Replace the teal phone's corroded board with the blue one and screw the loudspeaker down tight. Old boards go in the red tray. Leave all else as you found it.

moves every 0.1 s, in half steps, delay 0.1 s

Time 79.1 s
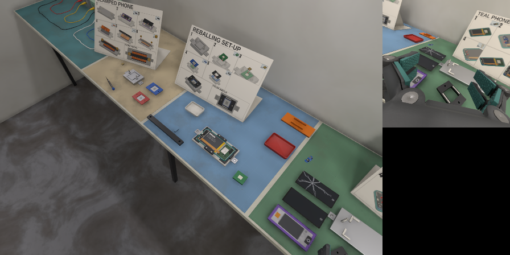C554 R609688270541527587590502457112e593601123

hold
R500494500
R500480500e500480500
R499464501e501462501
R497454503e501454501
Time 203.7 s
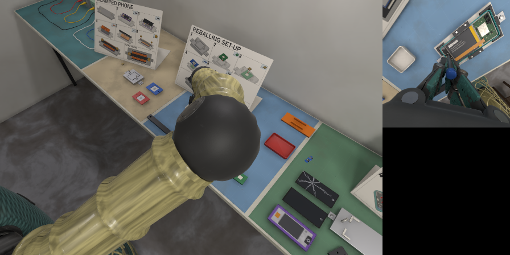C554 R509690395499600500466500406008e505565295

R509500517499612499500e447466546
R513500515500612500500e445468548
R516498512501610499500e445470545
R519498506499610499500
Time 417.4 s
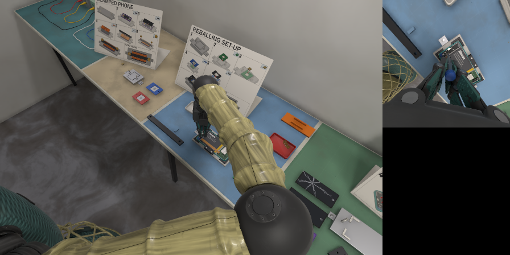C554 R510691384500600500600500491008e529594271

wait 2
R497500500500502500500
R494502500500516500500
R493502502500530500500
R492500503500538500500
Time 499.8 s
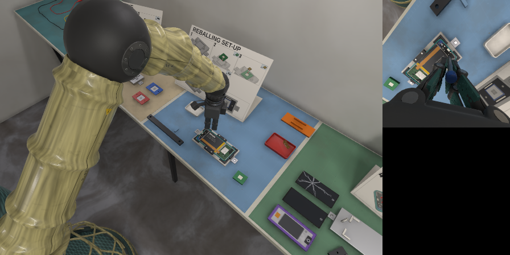C554 R519692391500600501529499596008e468549323

R495500493499538499500
R495502493499538499500
R495502493500538500500
R494502495500538500500
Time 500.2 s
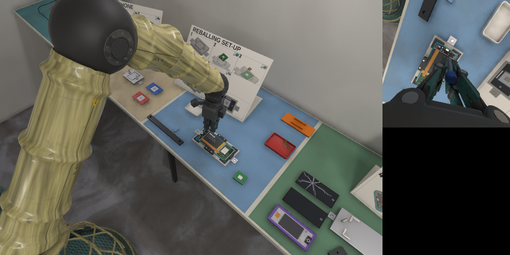C554 R518692390500600501555499584008e462549327

R494502495497538500500
R493502496497536500500
R494502495499538499500
R494502495500538500500
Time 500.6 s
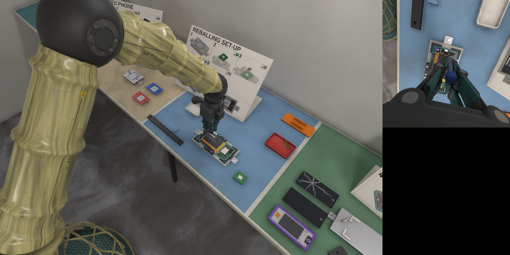C554 R517692389500600500576500565008e456549331

R493502496500538500500
R493502496499536499500
R491502498499536499500
R491500498499538499500
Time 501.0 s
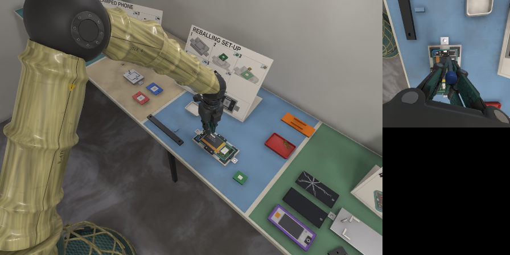C554 R516693388500600501591499541008e450549335

R491502498499538501500
R493502499499538501500
R493502499500538500500
R492502500500538500500
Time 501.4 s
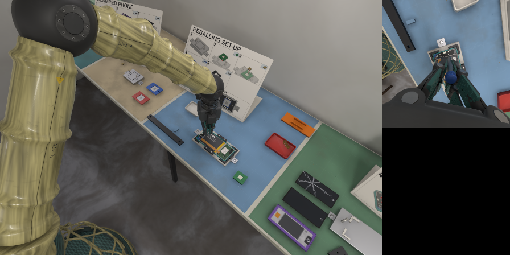C554 R514693388500600500599500513008e444550339

R492502500499538499500
R492502500499538499500
R492502500500536500500
R492502500499536501500
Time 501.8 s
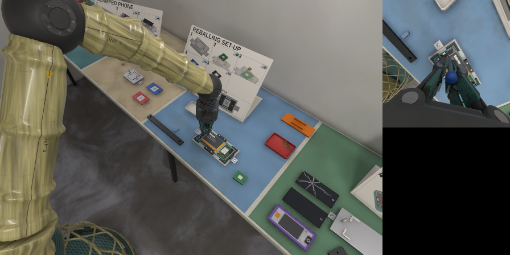C554 R513693388501600500599499484008e438552343

R493502502499538501500
R492500503500538500500
R493502505499538499500
R493502505499538499500
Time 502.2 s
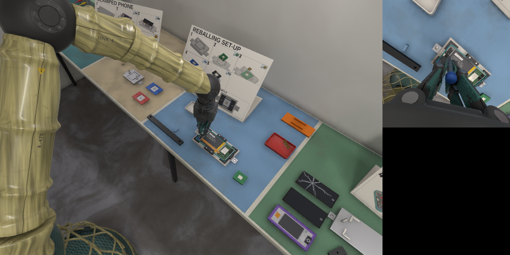C554 R511693388500600501592500460008e433554346

R493502505500538500500
R493500505500538500500
R495500506499536501500
R497500503499524501500
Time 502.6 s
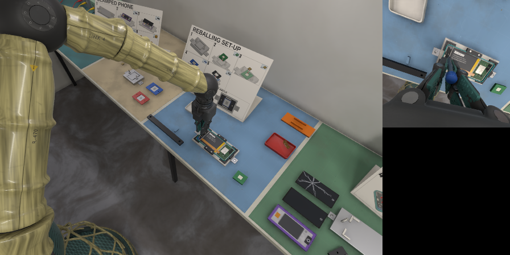C554 R510693389500600500574500433008e426558351

hold
hold
R500496500500500500500
R500492500500492500500
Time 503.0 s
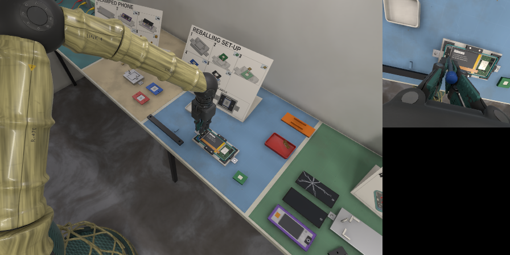C554 R510693389500600500569500428008e425558352

R507494493500452500500
R514498485500408500500
R519500485500390500500
R519498491500386500500
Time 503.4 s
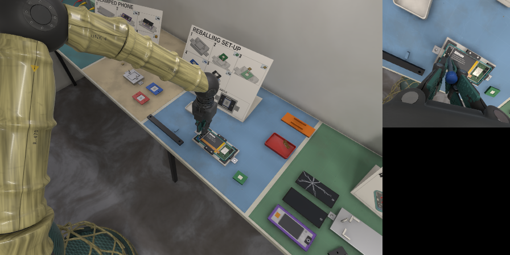C554 R512692387500600500594500466008e435553344

R517498496501384501500
R518498501501386501500e589478438
R519500503501386501500e587486441
R514500508500386500500e581492444
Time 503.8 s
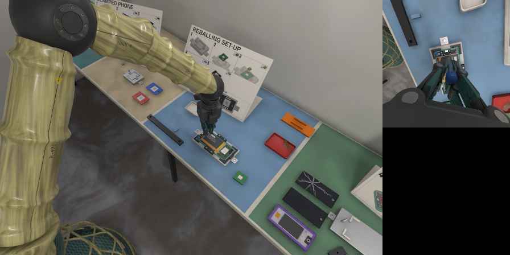C554 R516692387500600500587500550008e454548331

R510498512500386500500e579498447
R508498515501386501500
R504500517501386501500
R498500517501386501500
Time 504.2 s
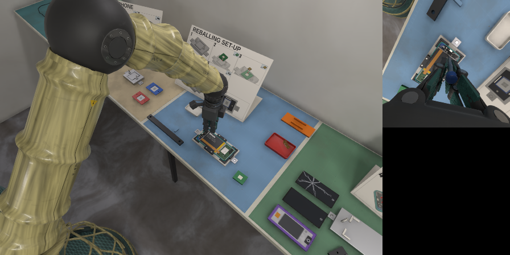C554 R518692389500600500529500596008e466548323

R492498517501386501500
R489498515501386499500
R486500512501386499500e563522455
R481500509501386501500
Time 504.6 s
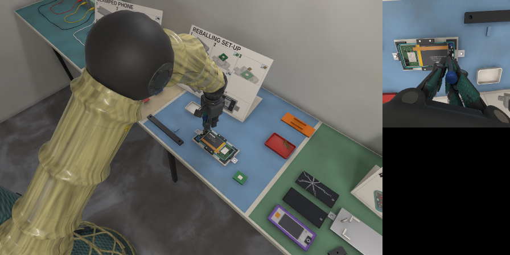C554 R517692393500600500437500578008e484552311

R479500505500386503500
R477500501500386500500
R474500498500386500500
R474498493501384501500e559534454
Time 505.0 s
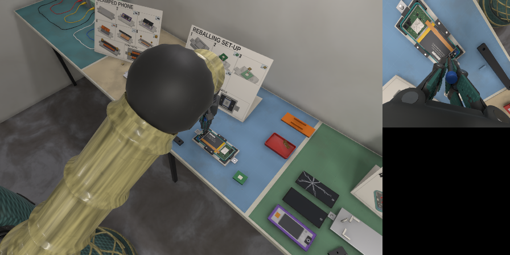C554 R513692394500600500401500513008e493556304

R478500488501386501500e560536449
R481500482501386501500e556538451
R482500481500386500500e550538451
R482498478500386500500e549540453
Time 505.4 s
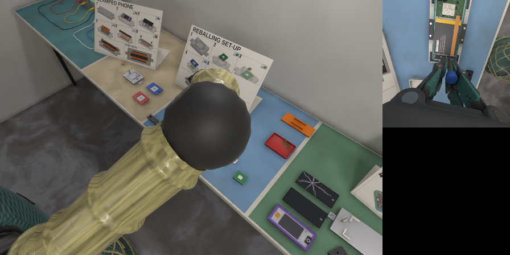C554 R508692391500600500434500425008e508566291

R488500475500386500500e548540451
R495500473501386501500e545542451
R500500473500388500500e541544453
R503498476500390500500e538544456
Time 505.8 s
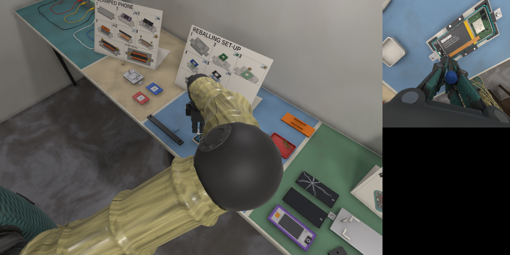C554 R506692385500600500514500401008e518575281

R506500479499392501500e534542460
R510500480499394501500e530540465
R513502482500398500500e527538468
R514500488501400501500e524536471
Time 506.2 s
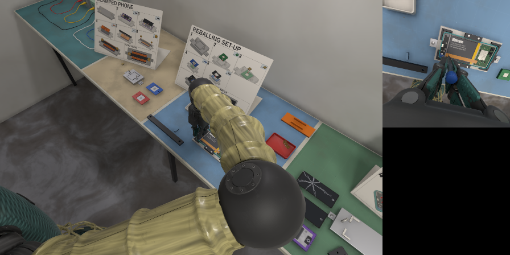C554 R508692381500600500582500442008e524583272

R511498491500420500500e516528480
R507500495500458500500
R500498500500488500500
R497498500
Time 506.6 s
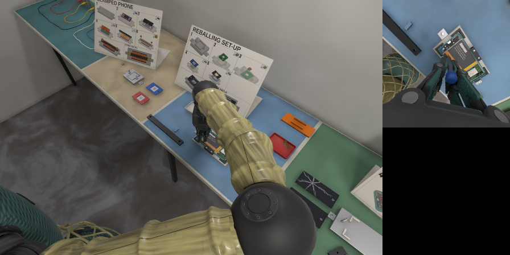C554 R510692379500600500599500485008e527587269

hold
hold
hold
R505498518
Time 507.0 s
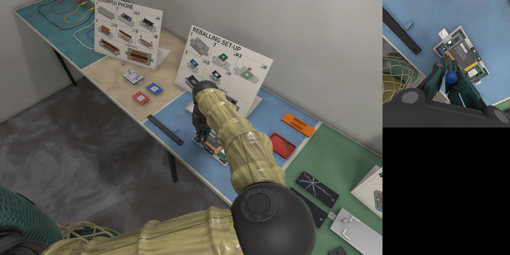C554 R510692379500600500599500485008e527587269

R510498534
R513500539
R513502536
R508500521
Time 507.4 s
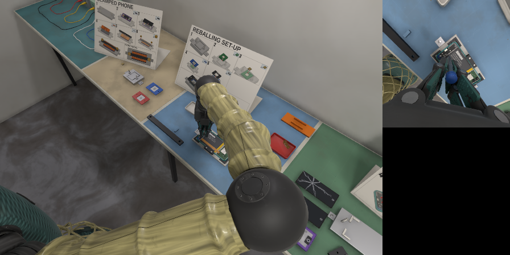C554 R513692387500600500599500485008e525587277

hold
hold
hold
R499500501
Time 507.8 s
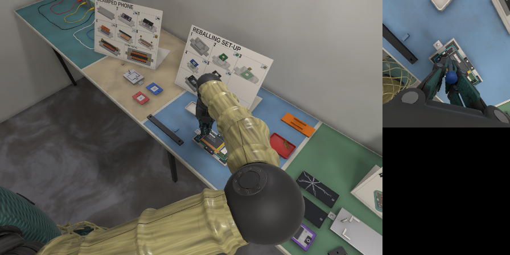C554 R513692387500600500599500485008e525587277

hold
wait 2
R500500500
R499504499
hold
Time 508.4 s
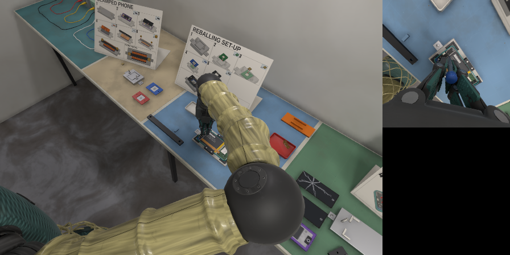C554 R513692388500600500599500485008e525587277

hold
hold
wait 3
R497500500500508500500
R494502500500524500500
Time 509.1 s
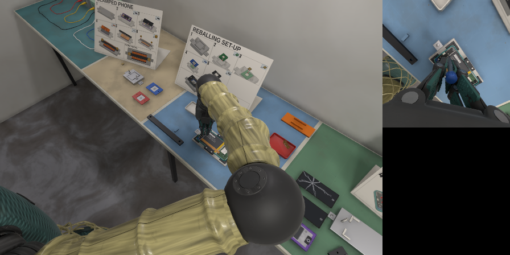C554 R513692387500600500599500484008e525587277

R492502503499534499500
R492500503499538499500
R492500503500538500500
R492502503500538500500
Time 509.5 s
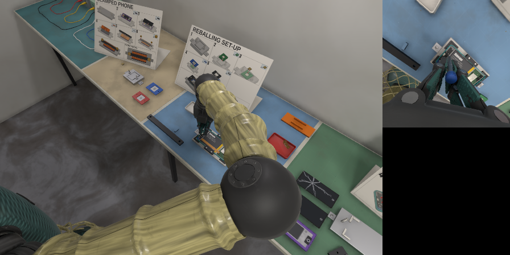C554 R511692388501600500592500460008e523583279

R492500503500538500500
R492500503500538500500
R493500505500538500500
R496500504500538500500
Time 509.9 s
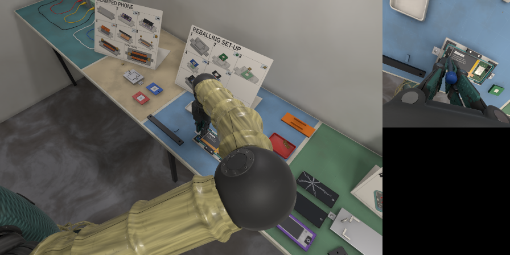C554 R510693389500600500577500436008e520580282

R496500504499538501500
R496500507500538500500
R496502507500538500500
R496502507499538499500
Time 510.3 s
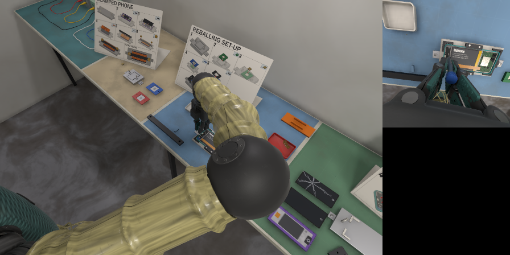C554 R509693390500600500558500418008e518577284

R495502509499538499500
R495502509500538500500
R496502507500538500500
R496502507500538500500
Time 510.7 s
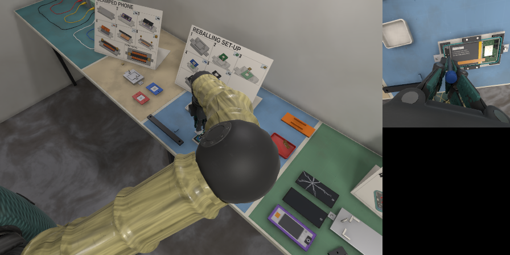C554 R508693392500600500529500404008e514573289

R497502506500538500500
R497502506500538500500
R499500507500538500500
R499502507500538500500
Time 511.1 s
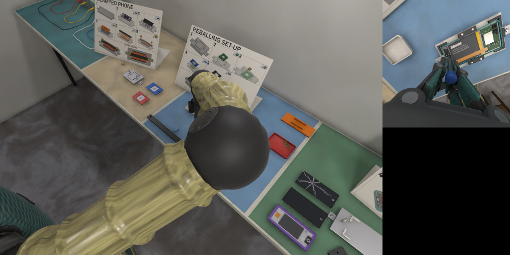C554 R508693393500600500500500400008e510569293

R500502508500538500500
R500502508500538500500
R502502507500538500500
R502500507500538500500
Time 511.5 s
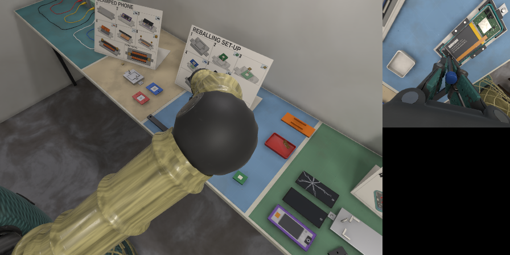C554 R508693395500600500471500404008e506566297

R502502507500538500500
R502502507500538500500
R503502506500538500500
R505502507500538500500
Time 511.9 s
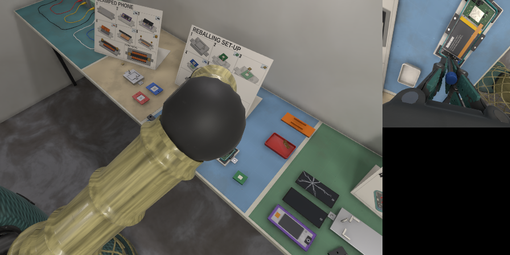C554 R509693396500600500445500417008e502563300

R505500507500538500500
R506500505500538500500
R504502504500538500500
R504502504500538500500
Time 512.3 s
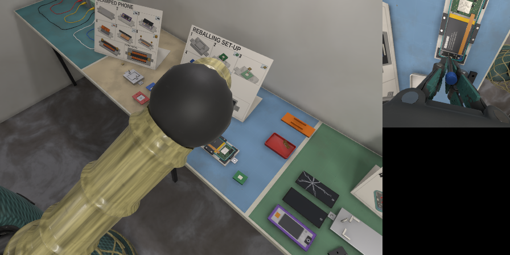C554 R510693398500600500423499436008e498561304

R504502504500536500500
R504502504500536500500
R507502504500538500500
R506502503501538499500
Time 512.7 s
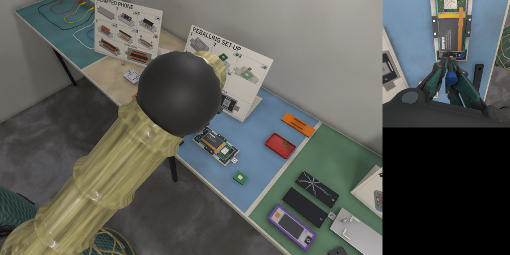C554 R511693398499600500408499460008e494559307

R506502503501538499500
R507502501500538500500
R507502501500538500500
R507502501499538499500
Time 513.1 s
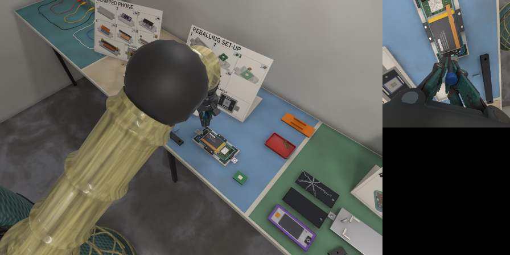C554 R513693399499600500401499488008e489557311

R506502500499538499500
R506502500500538500500
R507502498500538500500
R507502498500538500500
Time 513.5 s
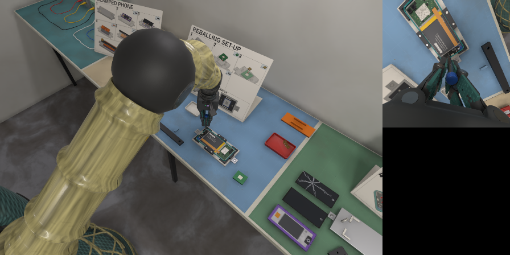C554 R514693399499600500402499517008e485555314

R507502498501538499500
R507502498501538499500
R504502498500528500500
R501502499500514500500
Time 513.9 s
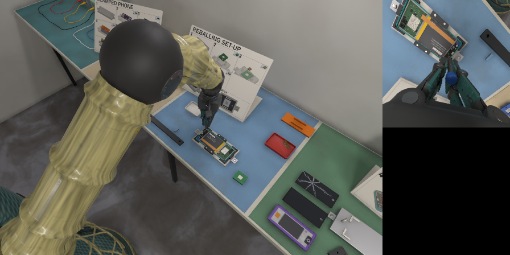C554 R516693398500600500410499544008e481554317

R500502500
hold
hold
R500502500500506500500
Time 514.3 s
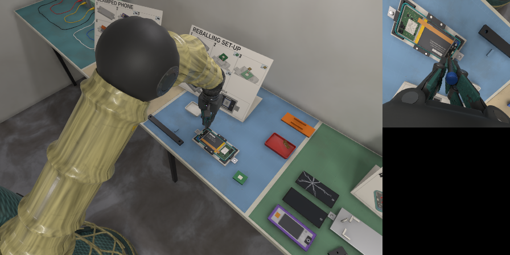C554 R516693398500600500412499548008e480554317

R503502497500522500500
R506502497500534500500
R504502496499538499500
R504502496499538499500
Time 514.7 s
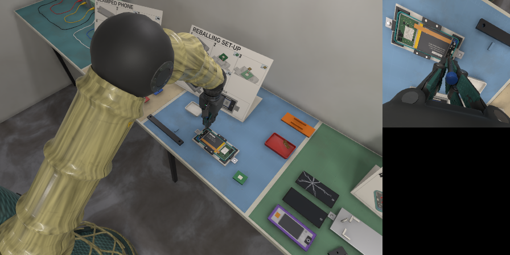C554 R517693398499600500425499566008e477553320

R504502496500536500500
R505502494501536499500
R504502493500538497500
R503502494499538499500
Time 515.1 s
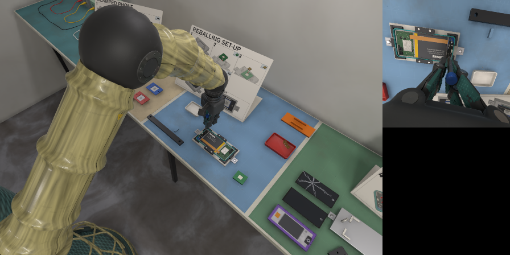C554 R519693396500600500446500584008e472552323

R503502494500538500500
R502502491500538500500
R501502493500536500500
R501502493499536499500
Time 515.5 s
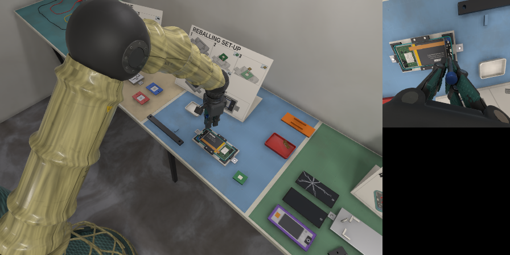C554 R519693395499600501472499596008e468551326

R501502493499538499500
R500502492500538500500
R498502493500538500500
R498502493499538499500
